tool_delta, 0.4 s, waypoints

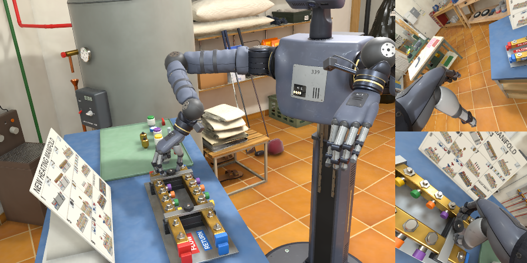R -139 597 1139, 0 100 1, -94 0 -34, 38, tips 12 20 124, 25 73 125, 6 75 124, -10 41 61, -21 39 55. L 291 374 739, 0 100 0, 70 0 71, 96, tips 15 12 123, 21 -106 124, 4 -106 125, -13 -107 122, -28 -104 102. Base. Camera 682, -3 38 93, 100 8 0

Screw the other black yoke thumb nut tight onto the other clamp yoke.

R500499500499501451498t503501500i500500500m500498500r500498503l500500502 L499500501 B500500500
